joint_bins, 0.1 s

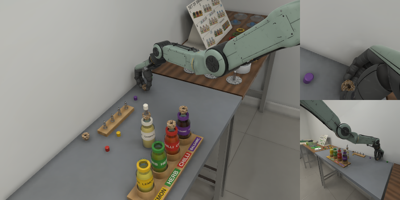R joints 13 41 41 5 -45 -8, 814 -142 29, 0 0 -100, 99 -14 0, 22, tips 20 34 149, 30 75 150, 8 76 150, -13 50 70. Torso joints 763. Base. Camera -27 702 810, 56 -58 -59, -75 -66 -6

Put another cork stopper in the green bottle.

128 127 130 128 126 128 16 128 128 128 128 128 128 128 128 128 128 128 128 128 128 128 128
